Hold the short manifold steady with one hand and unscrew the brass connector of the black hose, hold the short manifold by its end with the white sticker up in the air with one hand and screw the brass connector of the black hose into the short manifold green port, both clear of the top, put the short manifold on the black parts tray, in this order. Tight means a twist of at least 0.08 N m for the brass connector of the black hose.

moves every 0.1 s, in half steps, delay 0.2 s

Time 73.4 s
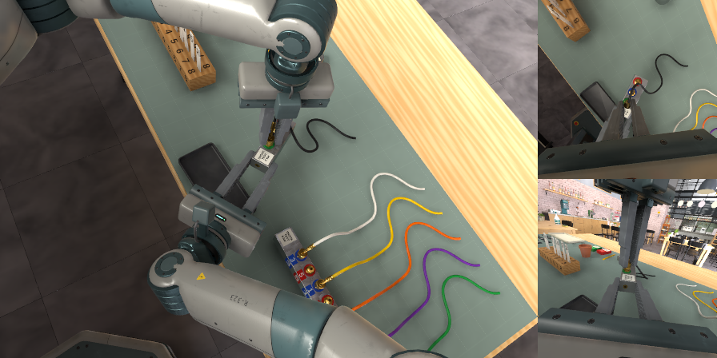C566 R519664330545527585588500453034e548600234 L521656336499600499599500489015e438599354

L498498496500654500500
L500498496500654500500
L501498497500656500500e506500499
L501498497500630500500
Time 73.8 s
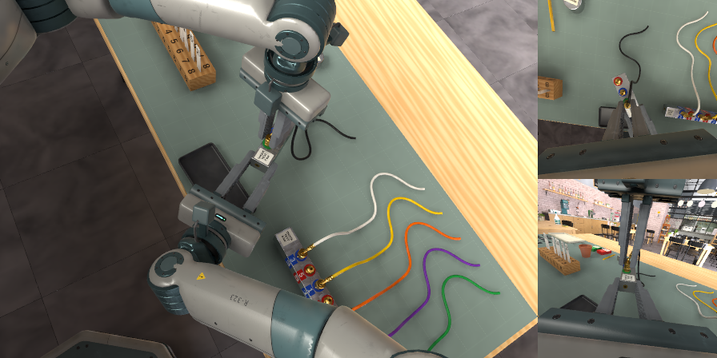C566 R519664330545527585588500453034e548600234 L521656336500600499558499418015e438599354

L498498496500586500500
L498496496502516499510
L498498496502446499506
L499498498502392499500e503500501
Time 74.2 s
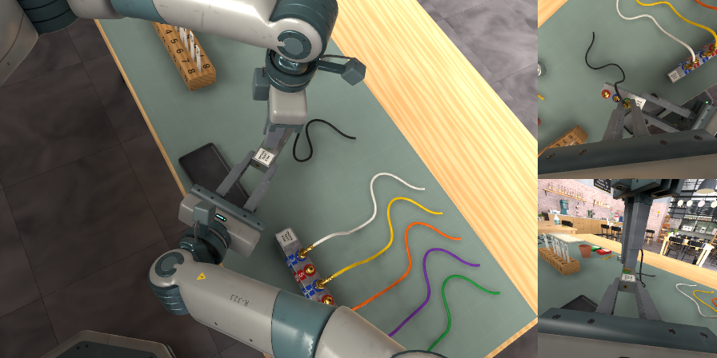C566 R519664330546527585588500453034e548600234 L521656336499600499496499400015e439599354

L501498497501362502500
L501496497501350502500
L500496496501346502500
L498496496500346500500e503500501
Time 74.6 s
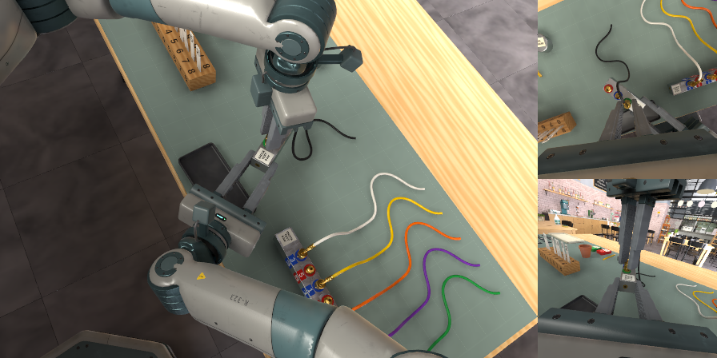C566 R519664330545527585588500453034e548600234 L521656336499600499558500418021e439599354

L498498496500346500500
L499498498501344502500
L499498498501344502500e504500500
L501498497501352502500
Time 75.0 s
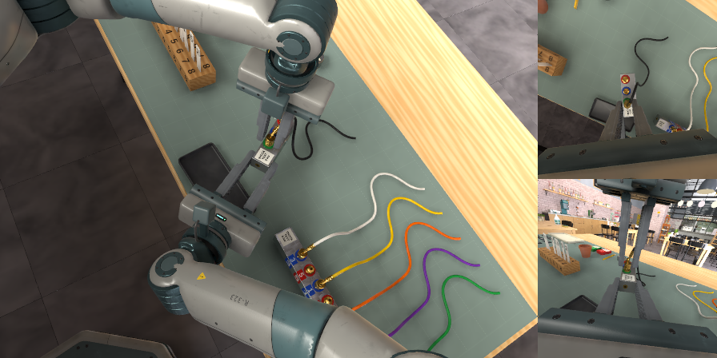C566 R519664330545527585588500453034e548600234 L521656336499600499598500479021e438599354

L498496496500392500500
L498496496500446500489
L498496496500522500500
L500498496500584500500
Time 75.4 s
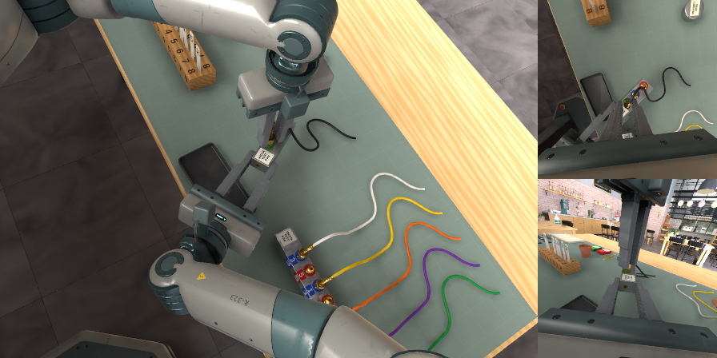C566 R519664330545527585588500453034e548600234 L521656336499600499586501550021e438598354

L500498496501626497500e504500500
L500498496501644497494
L498498496499652498500
L498498496499654498500
